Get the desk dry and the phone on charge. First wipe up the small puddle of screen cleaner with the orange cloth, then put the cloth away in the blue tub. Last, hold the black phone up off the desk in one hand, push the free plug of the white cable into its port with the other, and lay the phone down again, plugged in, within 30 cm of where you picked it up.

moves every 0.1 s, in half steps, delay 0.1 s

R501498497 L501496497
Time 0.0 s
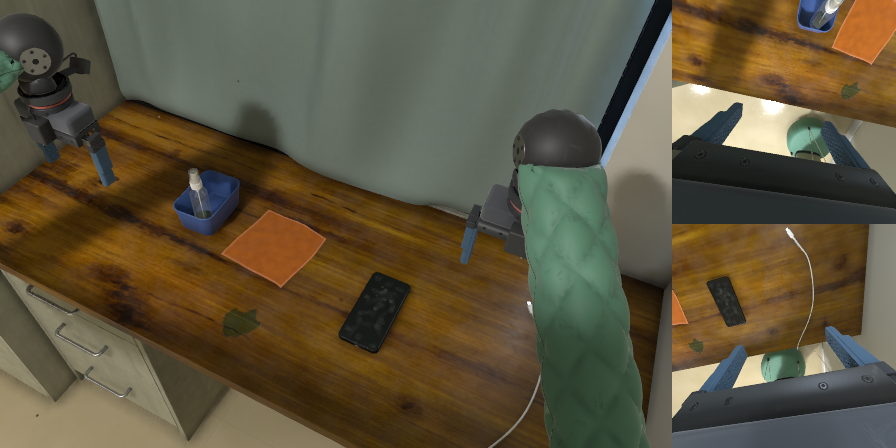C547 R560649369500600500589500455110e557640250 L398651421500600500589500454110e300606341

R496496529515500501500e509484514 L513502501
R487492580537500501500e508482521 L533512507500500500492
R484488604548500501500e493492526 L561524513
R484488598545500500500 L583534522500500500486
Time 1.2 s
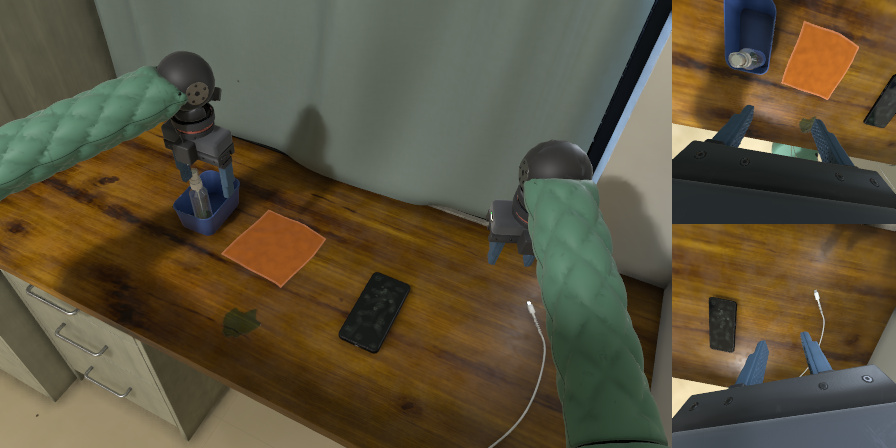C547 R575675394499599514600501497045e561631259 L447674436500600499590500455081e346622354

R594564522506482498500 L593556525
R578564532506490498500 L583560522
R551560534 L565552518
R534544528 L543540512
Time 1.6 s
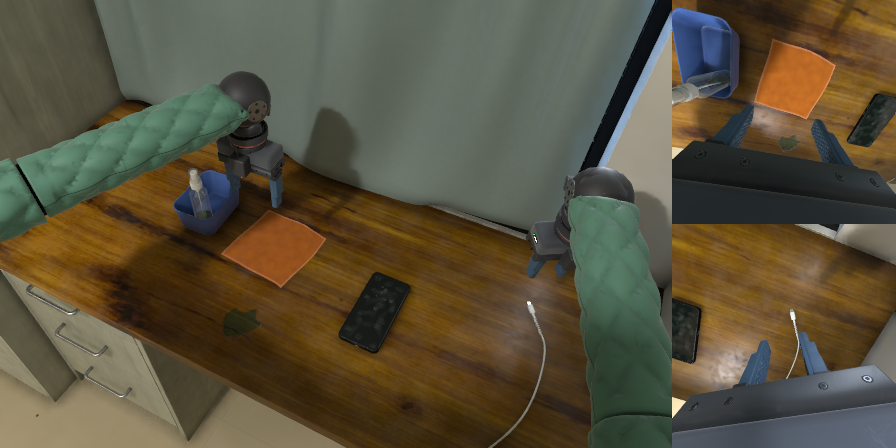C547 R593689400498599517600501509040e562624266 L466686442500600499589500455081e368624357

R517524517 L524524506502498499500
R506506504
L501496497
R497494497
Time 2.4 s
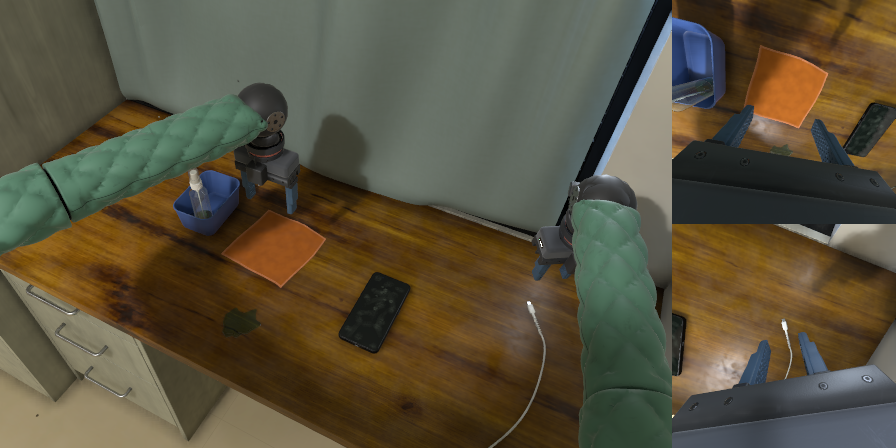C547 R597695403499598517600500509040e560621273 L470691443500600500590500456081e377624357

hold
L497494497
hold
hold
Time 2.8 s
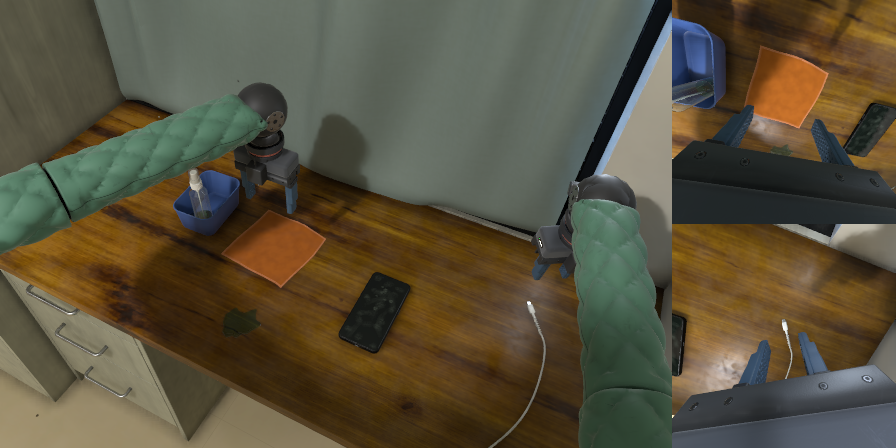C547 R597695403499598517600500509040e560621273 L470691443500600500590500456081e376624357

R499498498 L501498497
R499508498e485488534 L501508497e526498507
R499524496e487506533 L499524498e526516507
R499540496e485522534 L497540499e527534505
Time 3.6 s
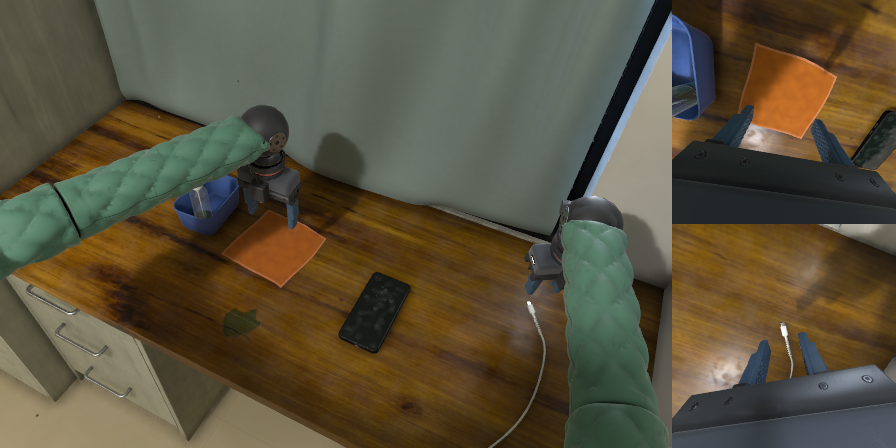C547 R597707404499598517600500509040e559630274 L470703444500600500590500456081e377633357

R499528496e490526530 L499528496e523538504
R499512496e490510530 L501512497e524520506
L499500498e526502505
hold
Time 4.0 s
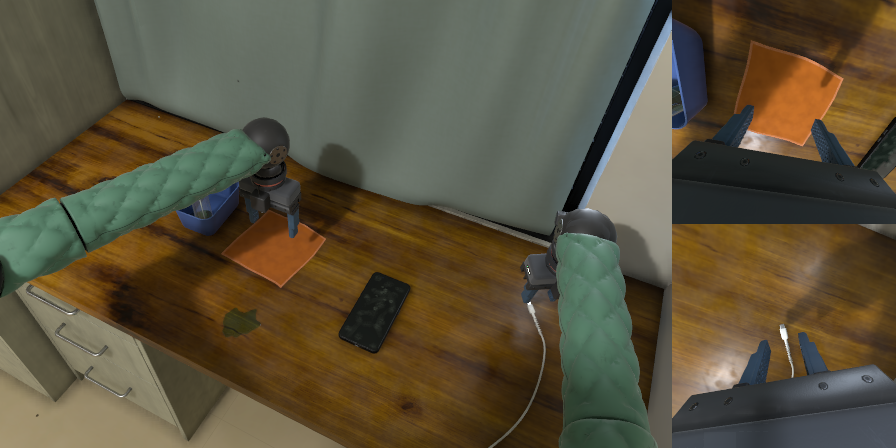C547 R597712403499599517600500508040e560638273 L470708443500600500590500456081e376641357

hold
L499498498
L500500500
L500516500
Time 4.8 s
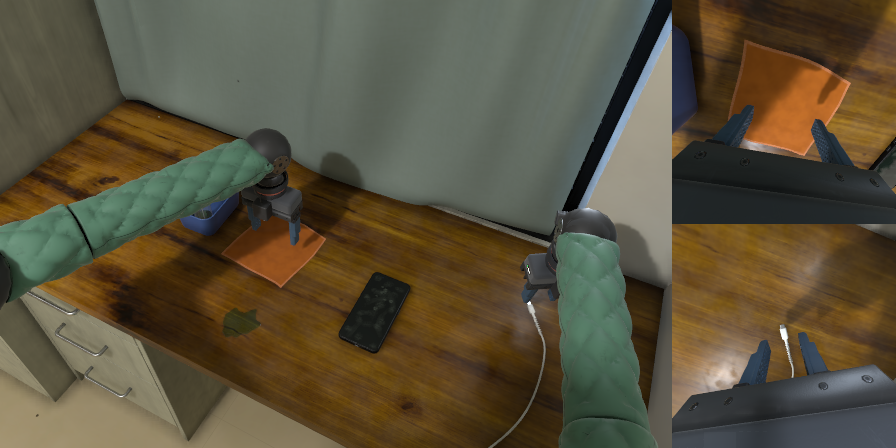C547 R597712403499598517600500508040e560638273 L471716444500600500589500455081e379642356

L502528499
L501518497
L499516498502500499486
L497508499
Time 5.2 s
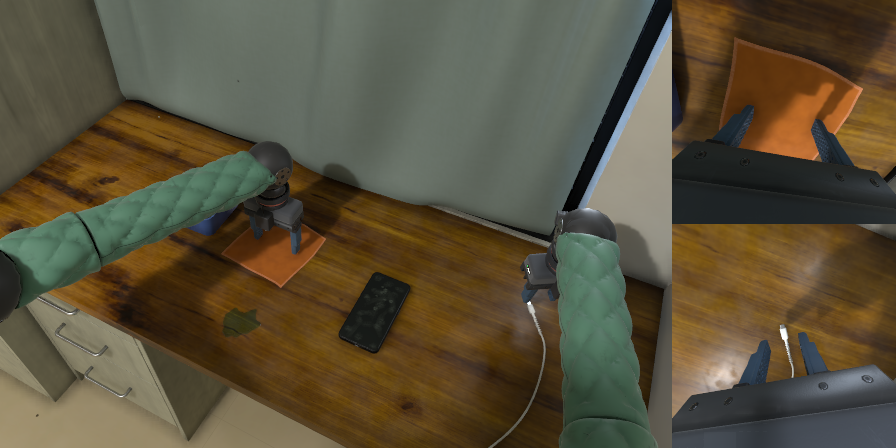C547 R597712403499598517600500509040e560638273 L471723444500600500589500455081e382643355

L497504497500500500490
L496504495500500500490
L496504495500500500490
L496504495500500500490
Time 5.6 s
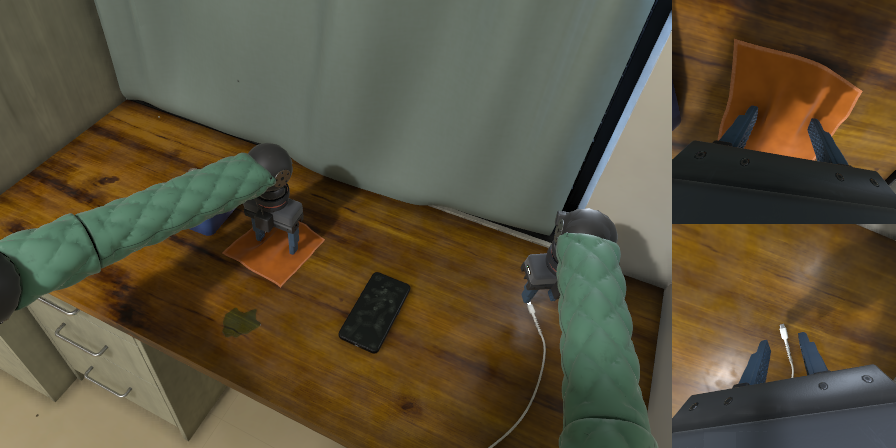C547 R597712403499598517600500508040e560638273 L471723444500600501589500455071e382643355

L495504493500500500490
L495504493500500500490
L495504493498500501490
L495504493498500501490
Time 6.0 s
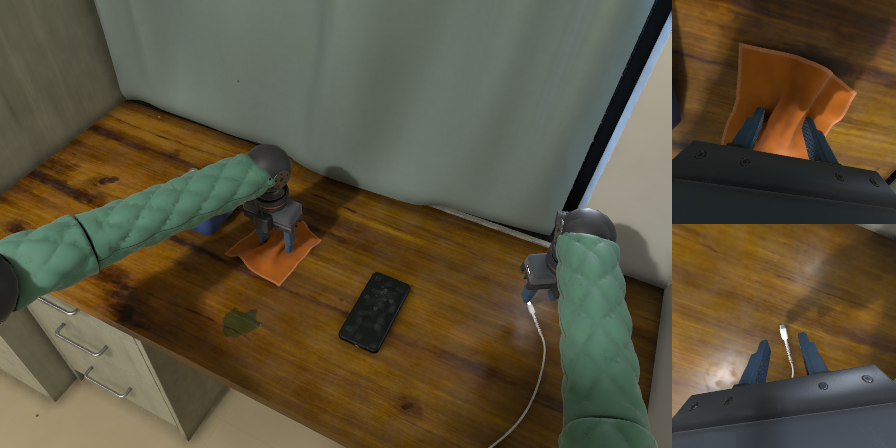C547 R597712403499598517600500508040e560638273 L471723444500600501589500455048e381644355

L495504493500500500490
R499496498 L495504493500498500490
L495504493500498500490
L495504493498500501490
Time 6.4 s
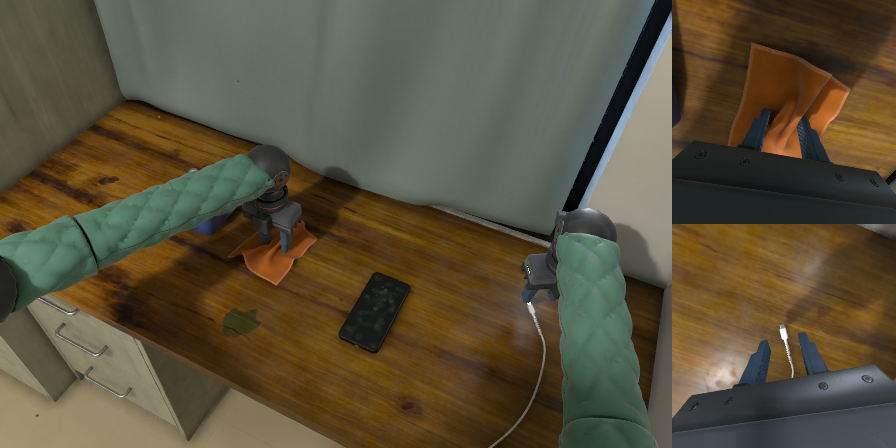C547 R597712403499598517600500508040e560638273 L470723443500600500590500456040e381644354

L495504493500500500490
L496504495500500500490
L496504495500500500490
L498504494498500501490
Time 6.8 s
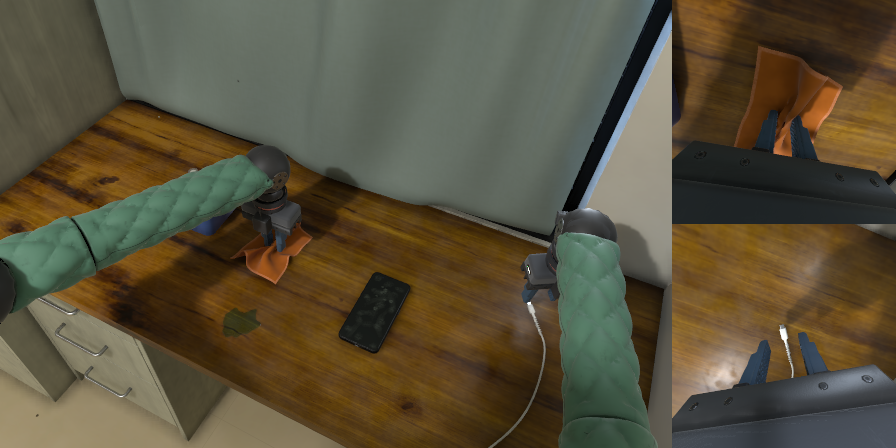C547 R597712404499598517600500509040e560638273 L470723443500600501590500455020e380644354

L498504494498500501490
L499504496500500500490
L499504496500500500492
L497504497500500500495
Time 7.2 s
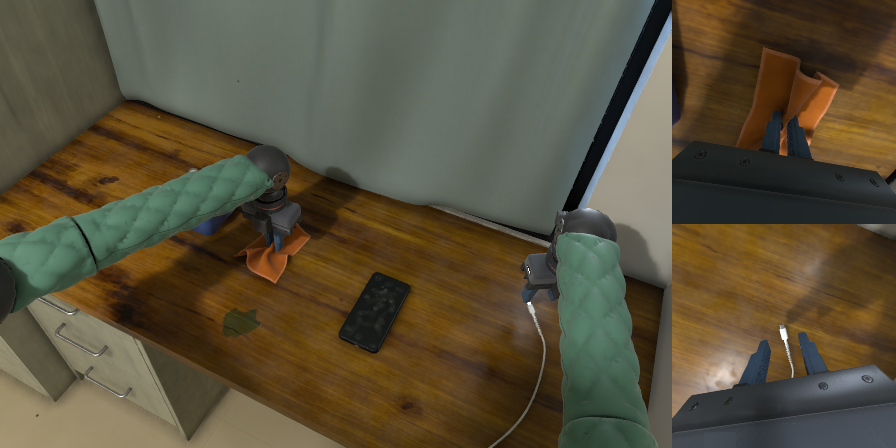C547 R597712403499598517600500509040e560638273 L470723443500600500590500456010e381644354

L499504496500500500495
hold
hold
hold
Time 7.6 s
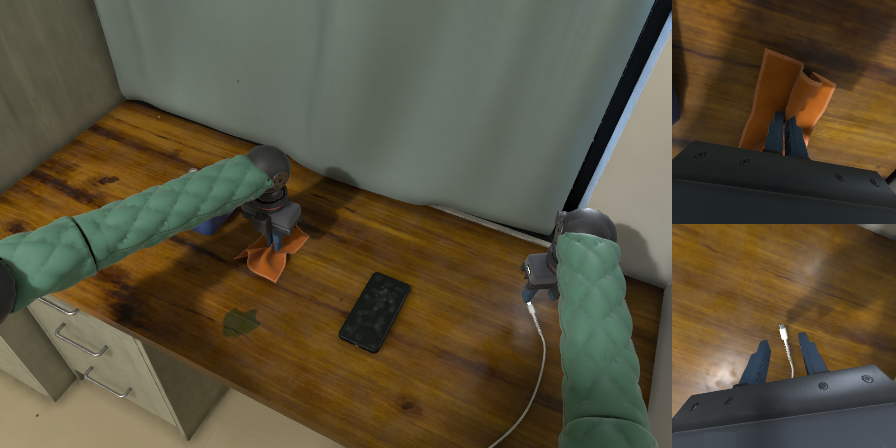C547 R597712403499598517600500508040e560638273 L470723443500600500590500456005e381644354

L491494476500500500490
L484486453
L478484429
L476486413
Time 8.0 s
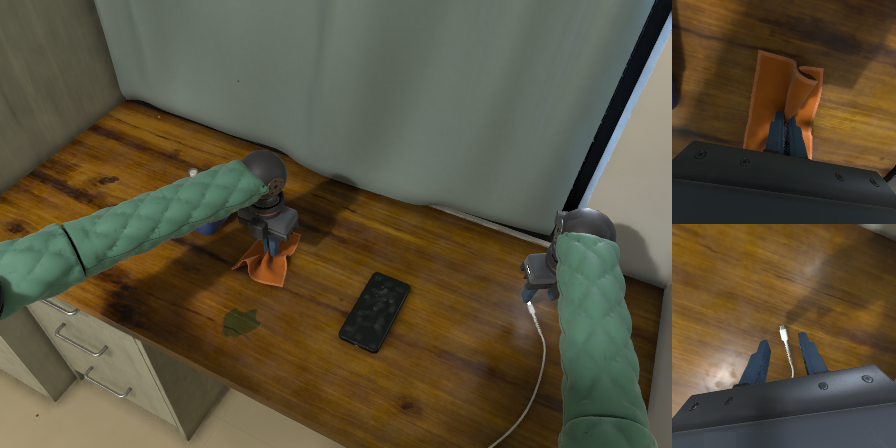C547 R597712404498598517600500509040e560638273 L468722437500600500590500456004e376646352

L472494397e443526472
L472498391
L475504405
L480510418
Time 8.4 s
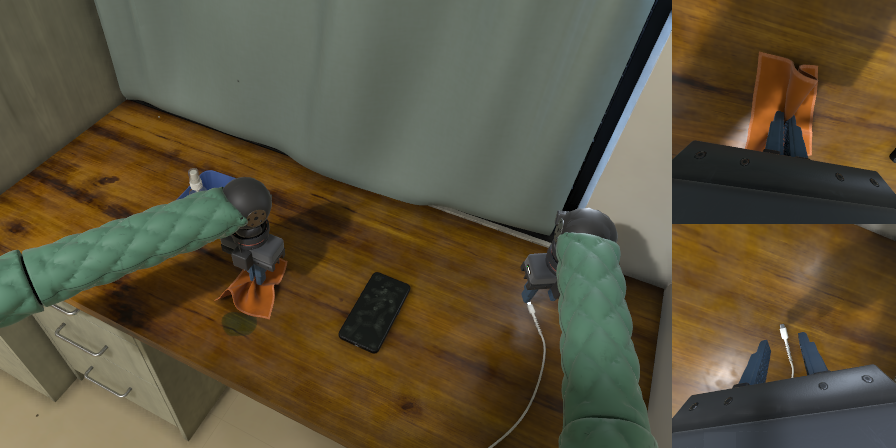C547 R597712403499598517600500508040e560638273 L463721416500600501590500456004e359652346

L483512427
R501498497 L487510432
R500496496 L491504435
L493502436
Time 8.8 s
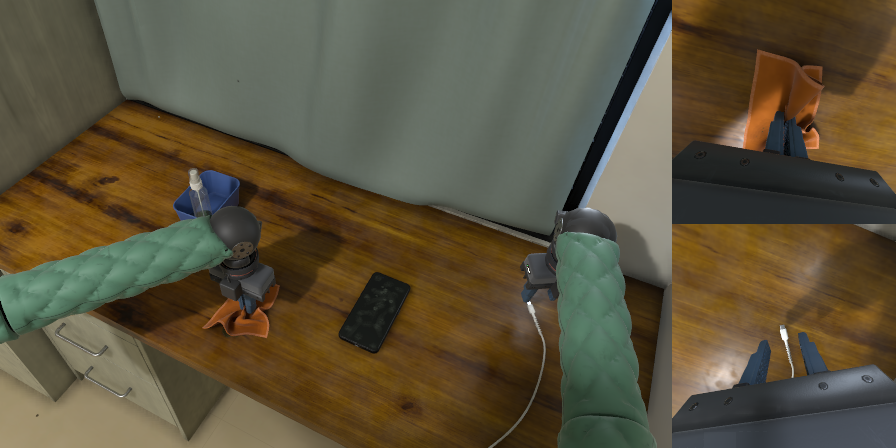C547 R597712404499598517600500509040e559637274 L460723402500600501590500456004e350657339

L487502437
L474502443
L459502475
L452502509
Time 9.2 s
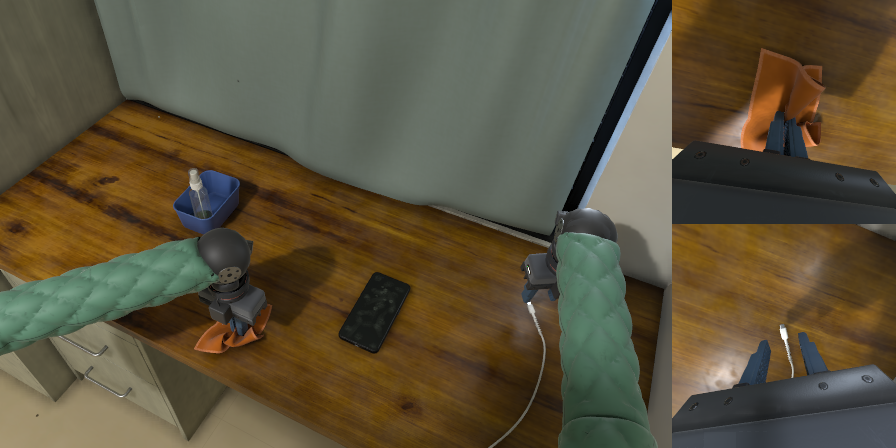C547 R597712403499598517600500509040e559637274 L456723391500600501590500456004e344659334

L466502541
L489502555e526486529
L519502555
L540502545
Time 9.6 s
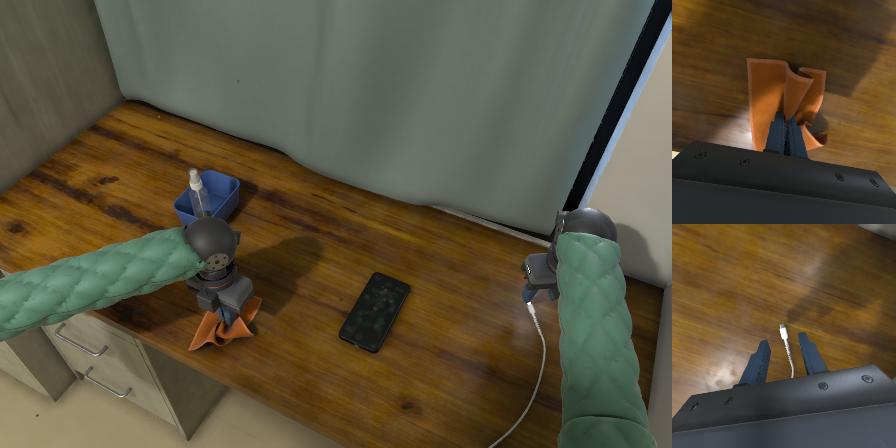C547 R597712403499598517600500508040e559637274 L451723399500600500590500456004e341657336

L558500517
L560502490
L548502463
L531502446
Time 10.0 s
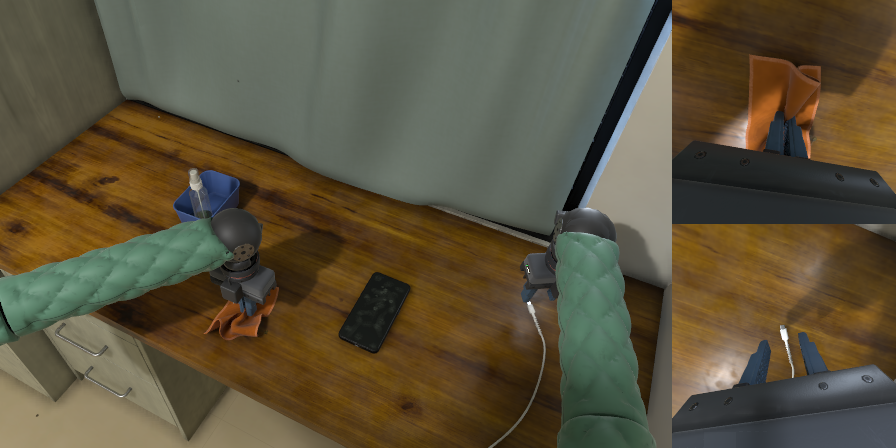C547 R597712404499598517600500509040e559638274 L462723401500600500590500456004e350657339

R499496496 L501502440
L475502445
L452502463
L441502484
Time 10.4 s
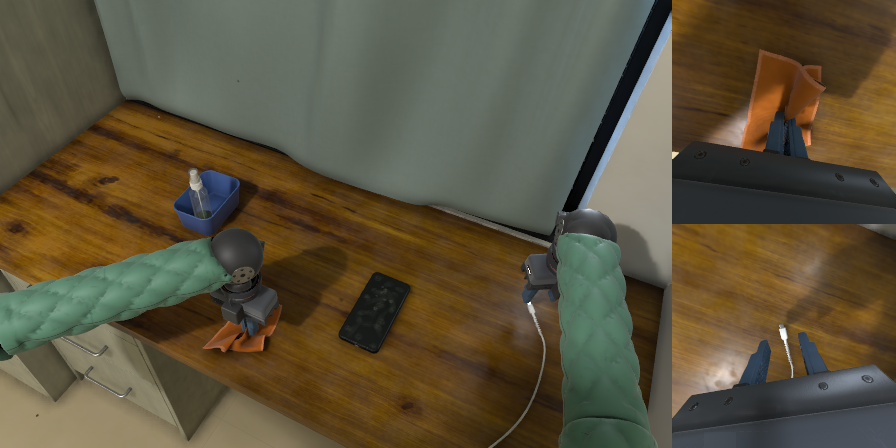C547 R597712403499598517600500508040e559638273 L461723391500600501590500456004e348660335

L441502514
R499496498 L450498536
L465480548
L480456550e506474532
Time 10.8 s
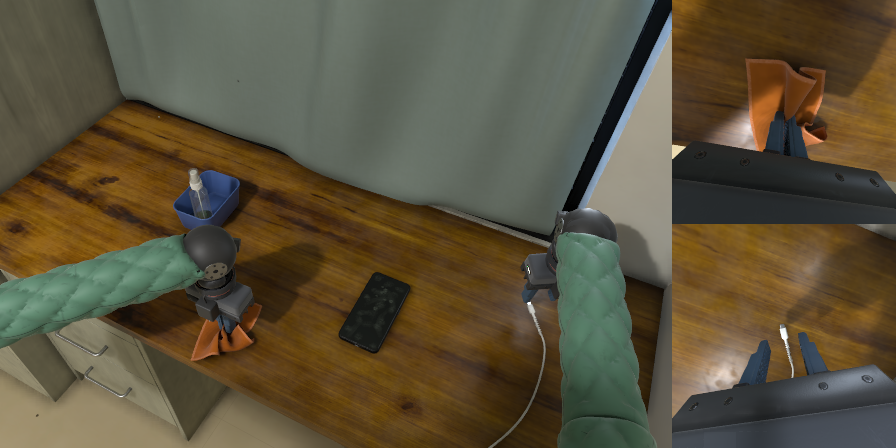C547 R597712403499598517600500508040e559638274 L450723394500600500590500456004e339658334

L493424554501496502500
L502406557499490503500
L517404562497484503500
L526414569498478505500
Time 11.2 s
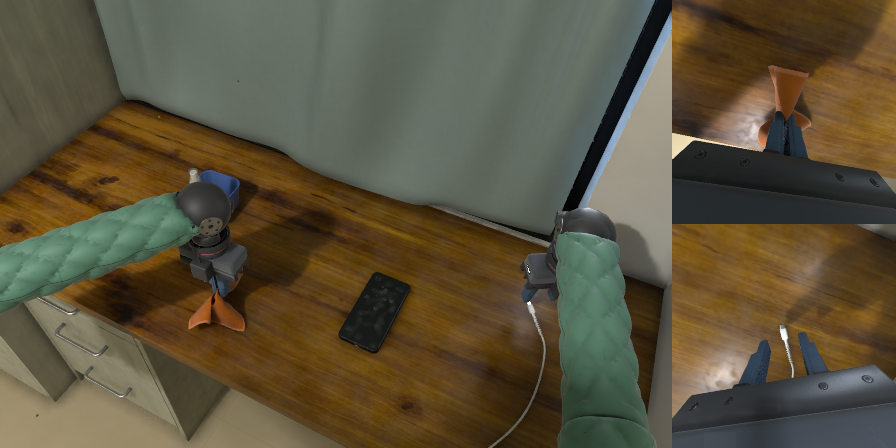C547 R597712404499598517600500509040e560638273 L449708406499600499592500460004e339652341

L532416578498474505500
L533418577498474505500
L533416575498474505500
R499496496 L533414577500472504500
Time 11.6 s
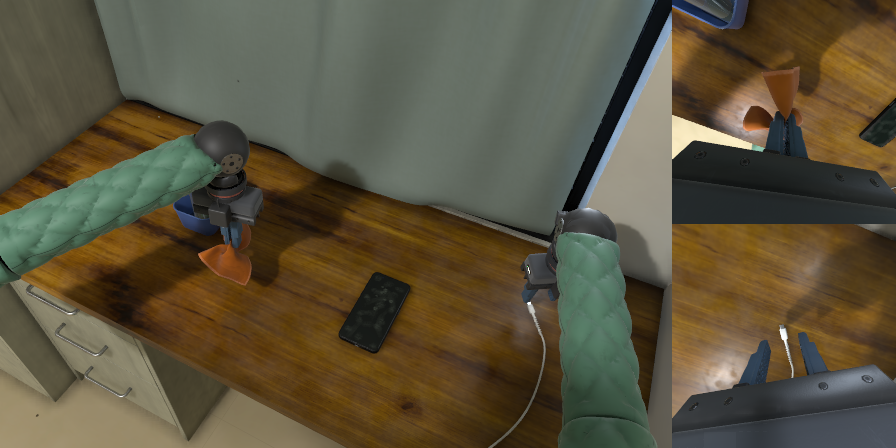C547 R597712404499598517600500509040e560638273 L456692422496600496597503477004e352647350

L530418574500472504500
L531416576500472504500e589442550
L524418581498472505500
L508428584498474505500
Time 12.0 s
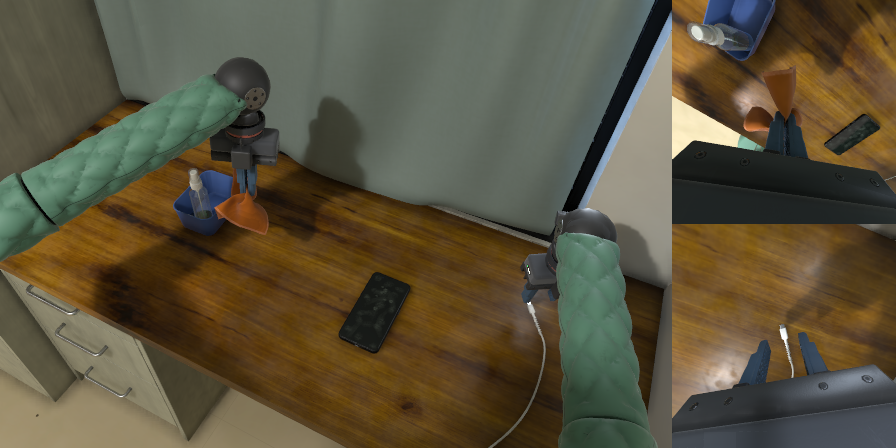C547 R597712403499598517600500508040e560638273 L462675438494600494600506496004e367638359

L487444590499476503500
L461460594500478504500
L438478592499482503500
L425492586501486502500
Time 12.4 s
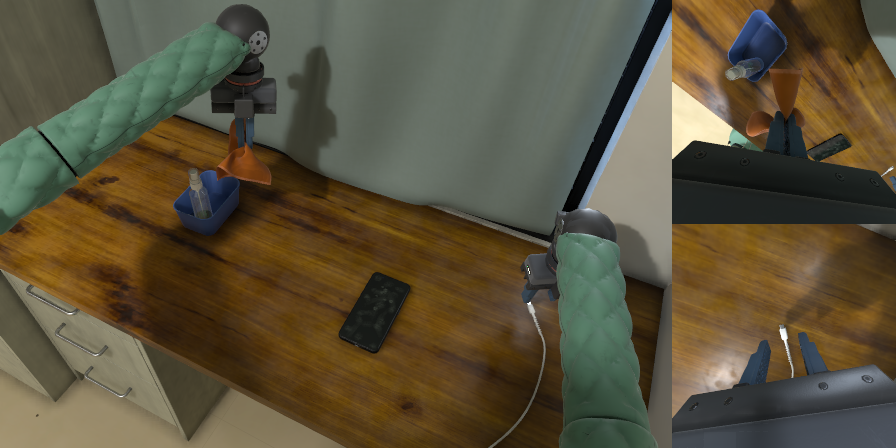C547 R597712403499598517600500508040e560638273 L458665458492599490599509513004e377625367

L417502580501488502500
L424504571501490502500
L436502558501492502500
L455502540501494502500
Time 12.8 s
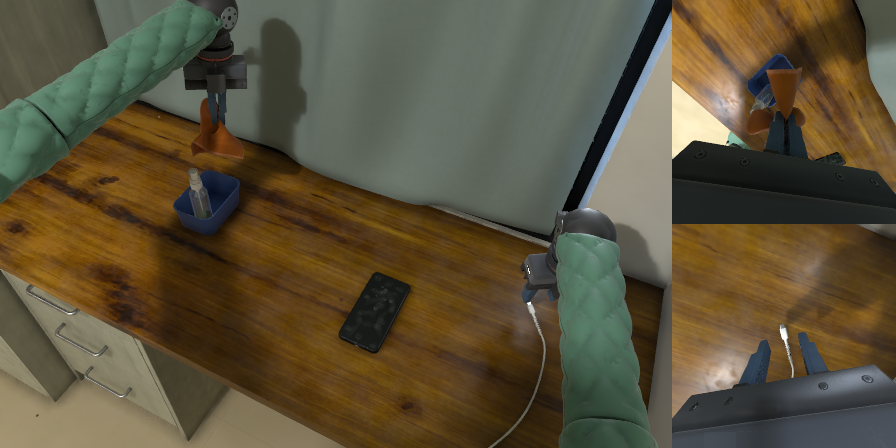C547 R597712403499598517600500508040e560638273 L442666474492599489597510521004e378617372

L478498517
L493498503
hold
hold
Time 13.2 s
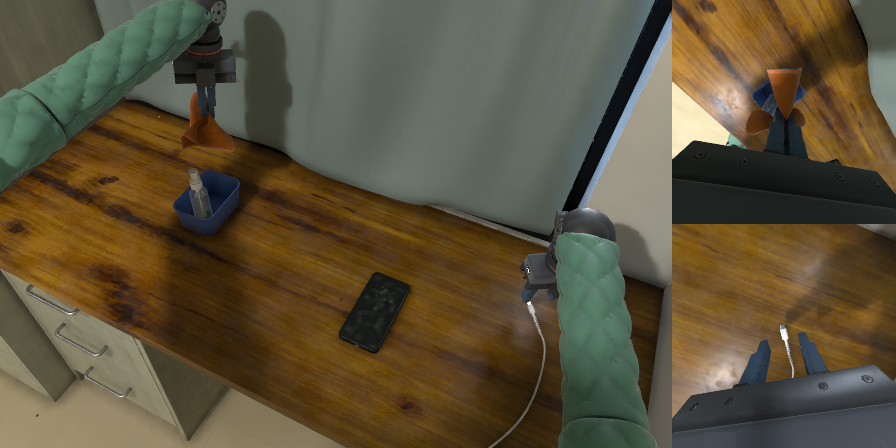C547 R597712404499598517600500509040e560638273 L438666478491599489597511522004e379613373

L500496496
hold
hold
hold
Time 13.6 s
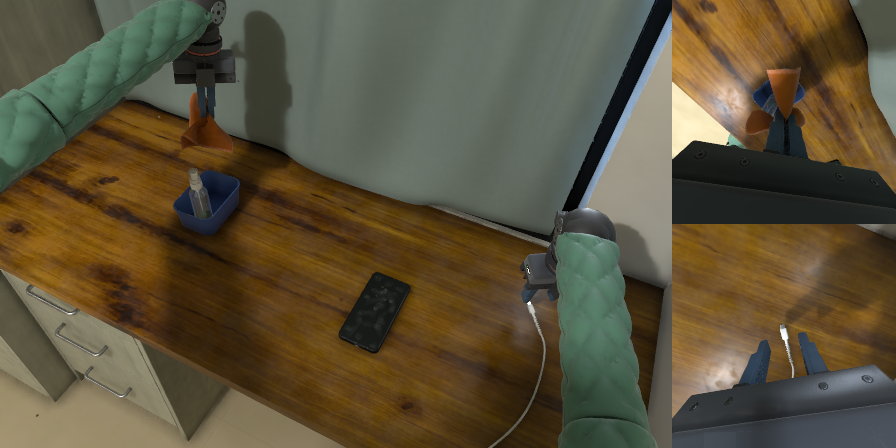C547 R597712404499598517600500509040e560638273 L438666478491599489597511522004e379614373

hold
hold
hold
L498518494502498499500
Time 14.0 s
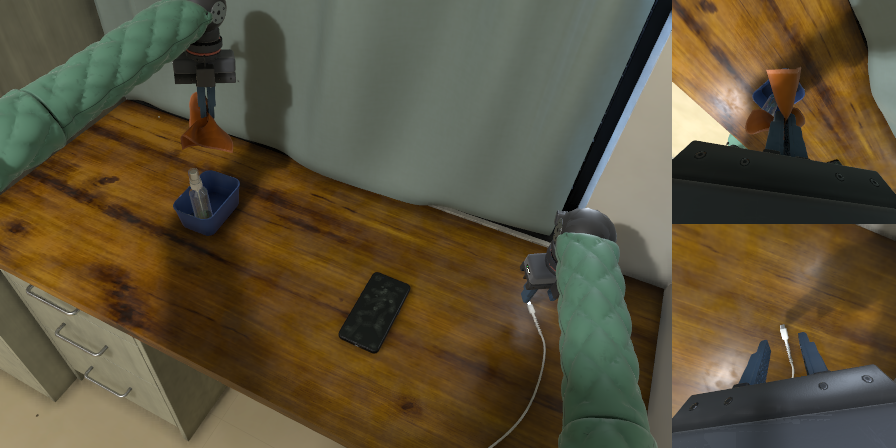C547 R597712404499598517600500509040e560638273 L438666478491599489597511522004e379614373

L496542491
L495566487
L495574487e540504498
L493576488
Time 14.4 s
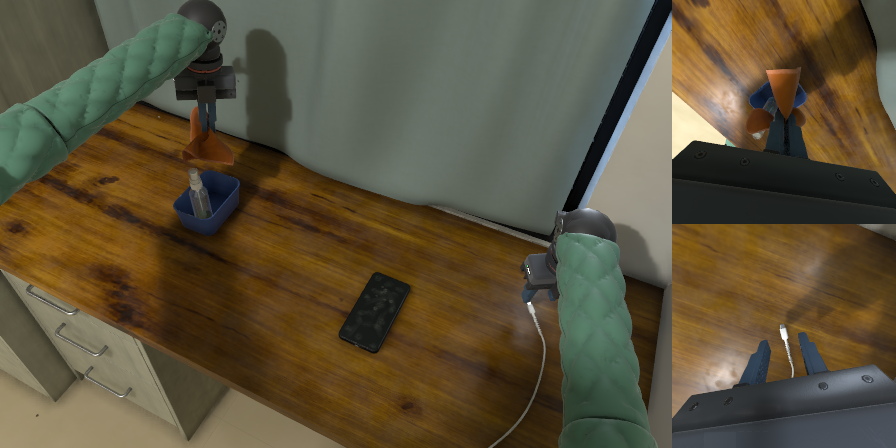C547 R597712403499598517600500508040e560638273 L437676477492599489597511523004e379617371

L491576486
L494576485
L492576486
L492576486
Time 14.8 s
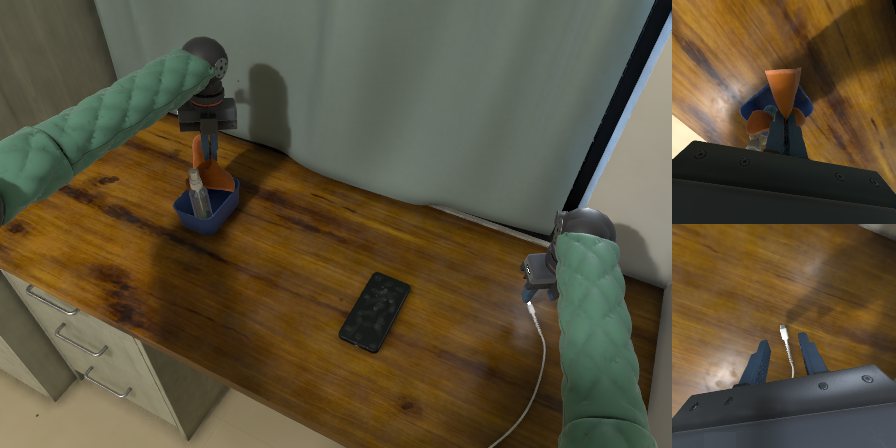C547 R597712404499598517600500508040e560638273 L436693476492599489597510523004e380622369

L492576484
L494564485502498499500
L495550487
L494540489
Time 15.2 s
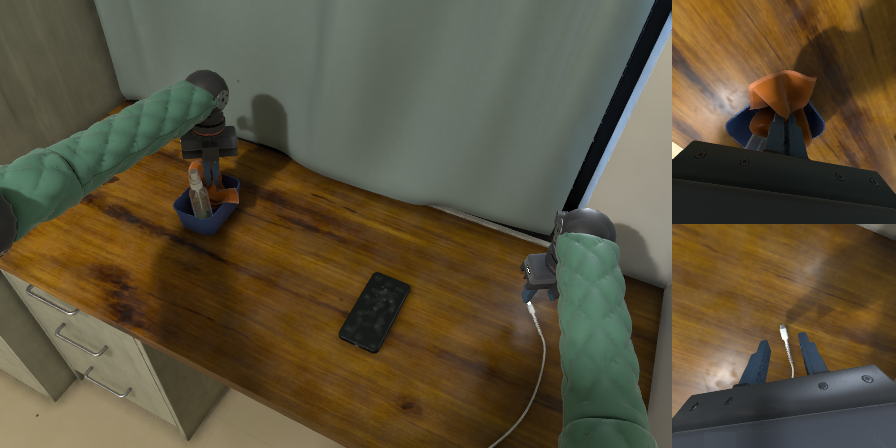C547 R597712404499598517600500509040e560638273 L434708474492599489597510523004e383626367

L496538489
L496534489
L498528488501500502526
L496514489
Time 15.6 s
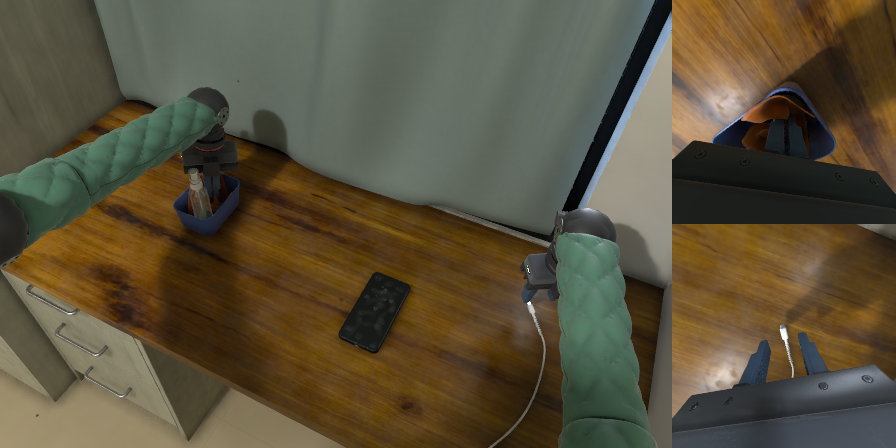C547 R597712403499598517600500508040e560638273 L433717473492599489597510523004e387627366

hold
hold
hold
hold
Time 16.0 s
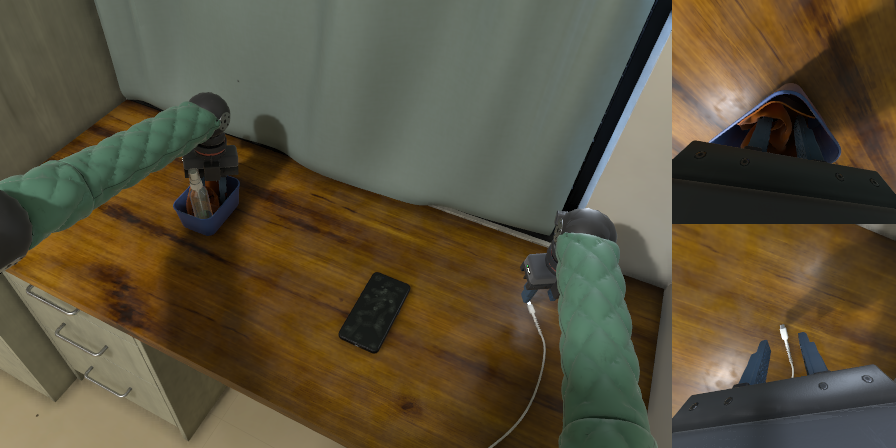C547 R597712403499598517600500509040e560638273 L433719472491599490597511523030e388627365

hold
hold
hold
L501492491
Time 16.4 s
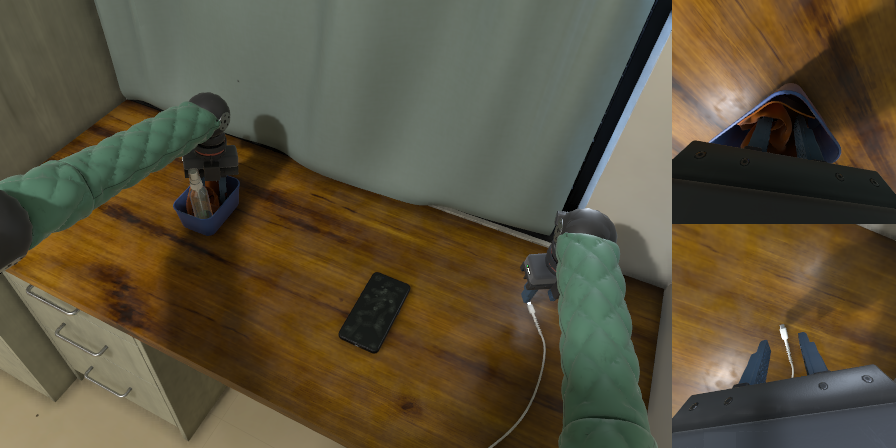C547 R597712403499598517600500508040e560638273 L433719472491599489597511523030e388627365

hold
hold
hold
L500470496
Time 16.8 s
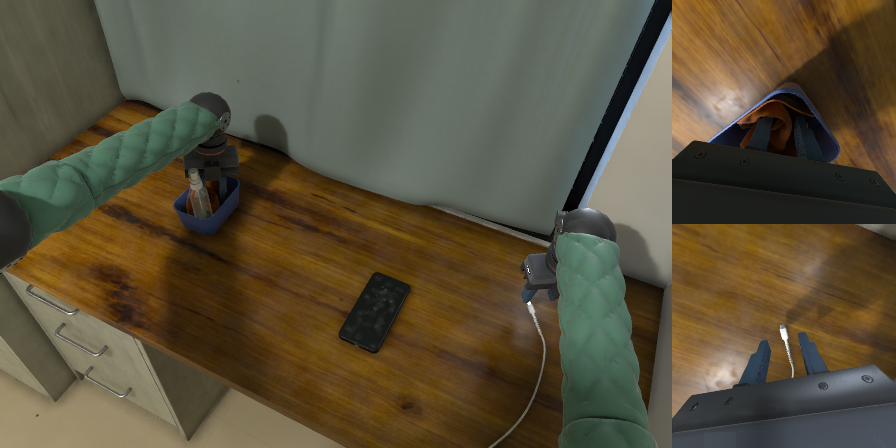C547 R597712403499598517600500509040e560638273 L433719472491599490597511523030e388627365

L504446499
L506422504
L506412504
L509396507e515452524
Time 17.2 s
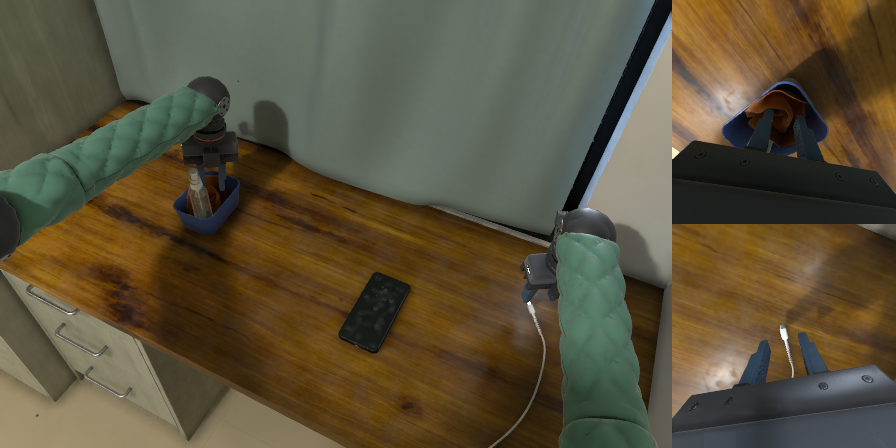C547 R597712403499598517600500508040e560638273 L434708473491599490597511523030e384627366

L509390507
L511382511
L512384508499502498507
L520396497499516498500
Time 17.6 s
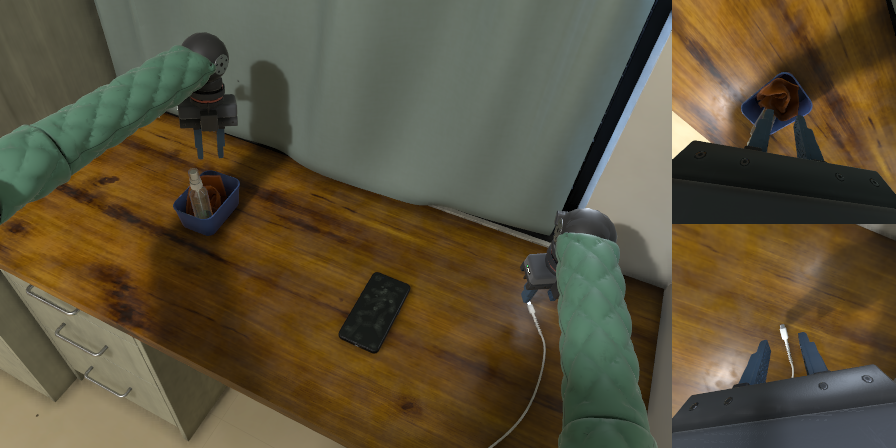C547 R597712403499598517600500508040e560638273 L436686476491599490597511523030e379622369

L532416484499536498518
L544454469499556496500
L548492458498570494512
L553516452500576494500e518508496
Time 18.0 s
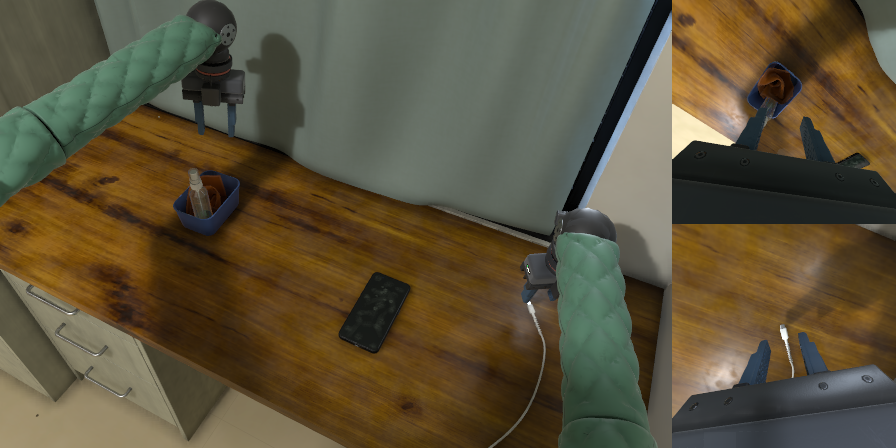C547 R597712403499598517600500509040e560638273 L443673472491599492599509494058e376618371

L554516452500578494512
L552514451500578494500
L554516450499580492511
L554516450500580494500
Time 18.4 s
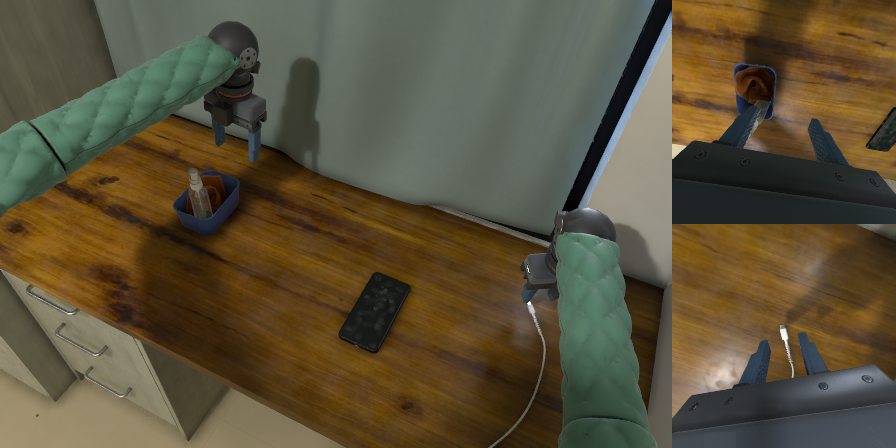C547 R597712404499598517600500509040e560638273 L454677463492600497581505442081e374622369

L554514452498576494511
L556516451498578494500
L556516449497578493508
L554516450497576493500e528500500
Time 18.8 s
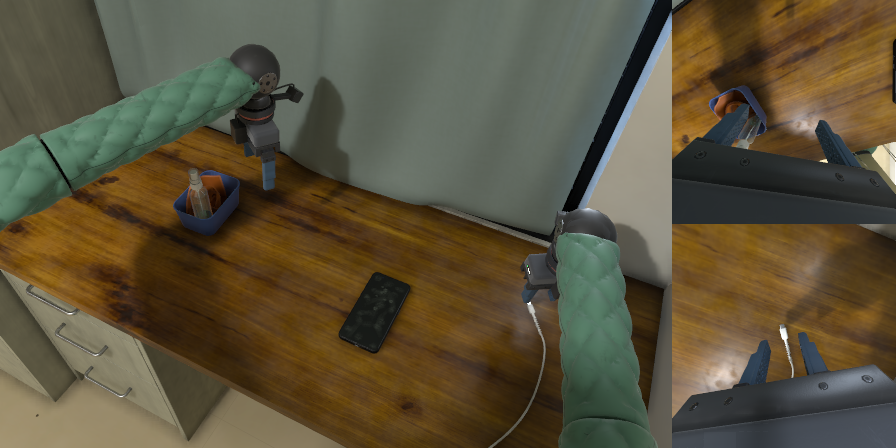C547 R597712403499598517600500508040e560638273 L466681454495600500538501407102e374625367

L553516448497578493505
L553516448495580493500
L553514448495578491503
L555514447493578492500
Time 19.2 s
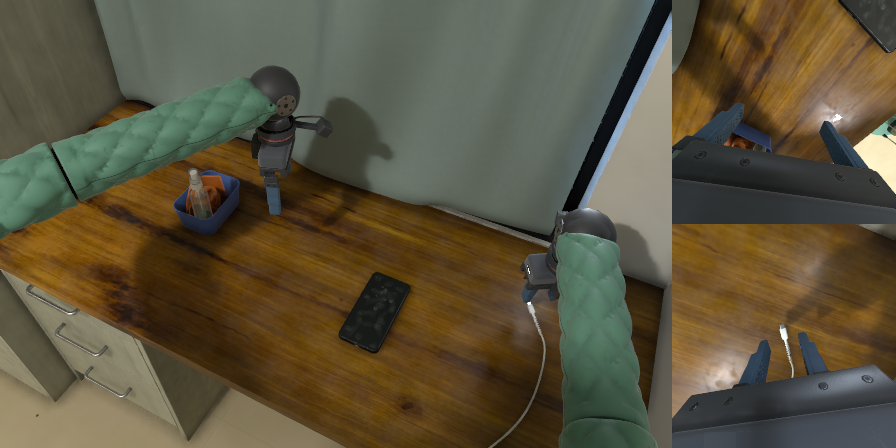C547 R597712403499598517600500508040e560638273 L477685443500600498483498402110e375626367

L553516448492578495500
L553516448492578495500
L551514449491576493500
L549514449490576495500
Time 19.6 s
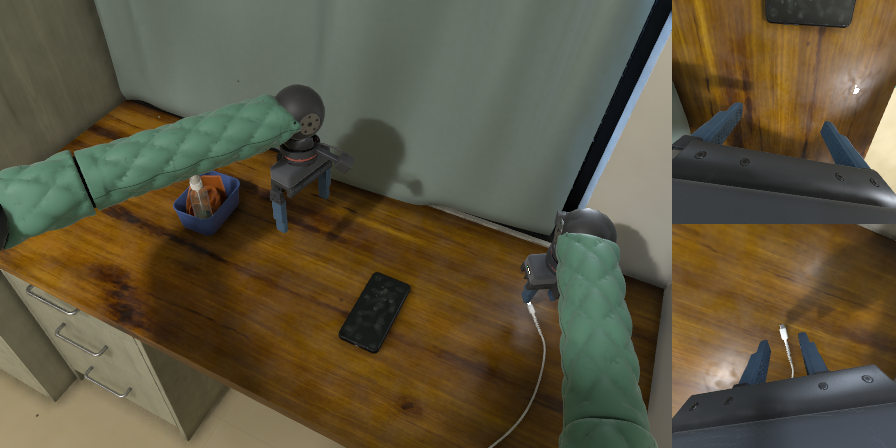C547 R597712403499598517600500509040e560638273 L488689433501600492433495426110e380626367

L549514449490576495500
L552514446490578495500
L549516447489578493500e573490496
L549514447489576493500e575488495
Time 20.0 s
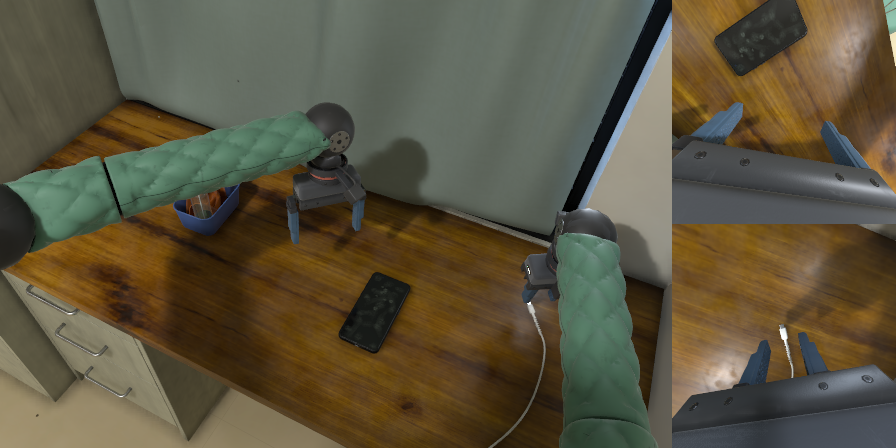C547 R597712403499598517600500509040e560638273 L499693423498599484404494472110e389626366

L549516449490578495500
L554522443492576495500
L557530440492572495500
L557542442492550497500
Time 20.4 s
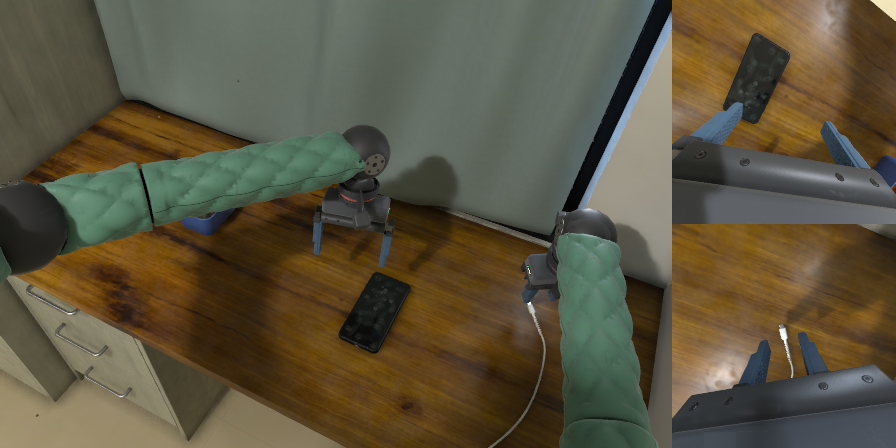C547 R597712403499598517600500508040e560638273 L510697412492598480404498527110e400624365

L557550447495528498500
L543548456499512498500
L528536468
L513518482
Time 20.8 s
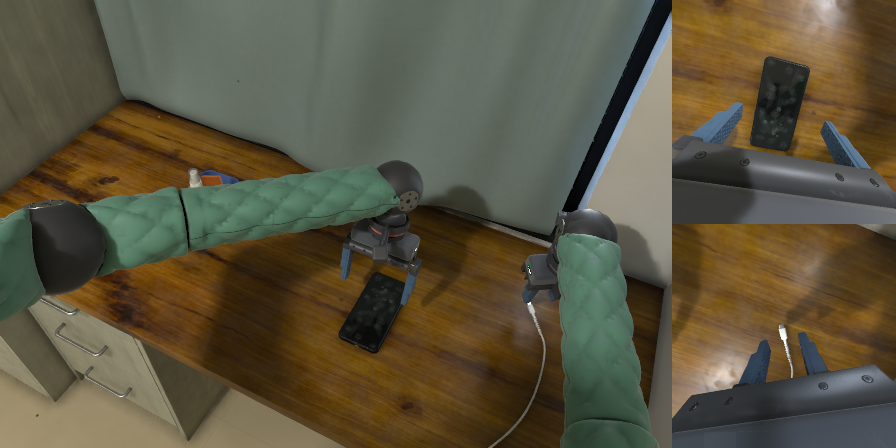C547 R597712403498598517600500509040e560638273 L520707403489597479411500545110e413627360

L502502495
R497494499
hold
R497498499500500500491 L497500499
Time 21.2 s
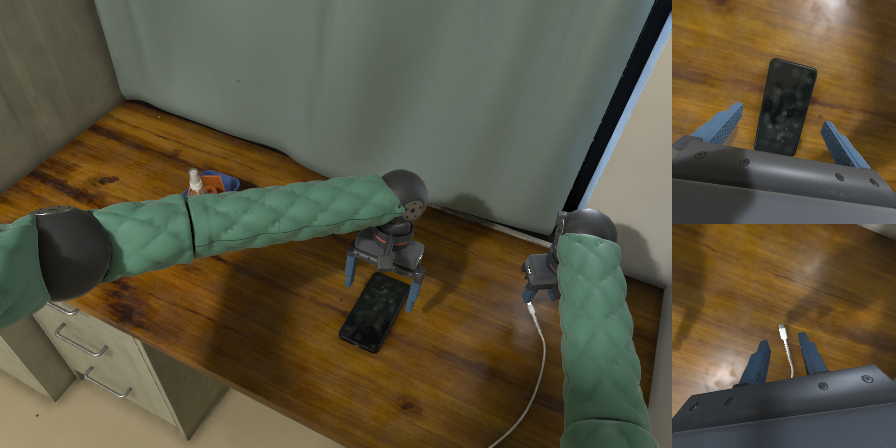C547 R597712403499598517600500508040e560638273 L522709401489597479411500545110e415629358

R495516498 L497514497
R493534498500498500491 L494532496498500501496
R492538497 L494542496
R497530497 L494542496500502500500
